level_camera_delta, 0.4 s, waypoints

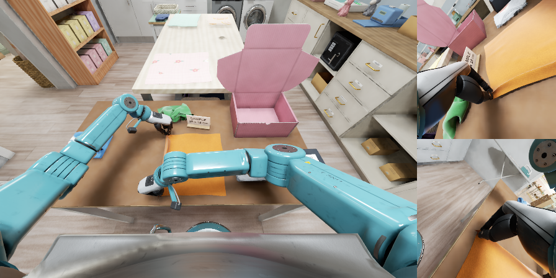R -189 537 136, 0 100 0, -100 0 -1, 0, tips 15 39 125, 16 52 126, 7 44 64. L -200 535 418, 0 100 0, -95 0 -32, 0, tips 12 -40 124, 17 -50 125, 7 -44 64. Base. Head 0 54. Camera 1365, 0 81 58, 100 0 0

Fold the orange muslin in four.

R518466501500500500500t502521492i504481493m500501499 L518465500500500500500t505480493i503517492m500500499
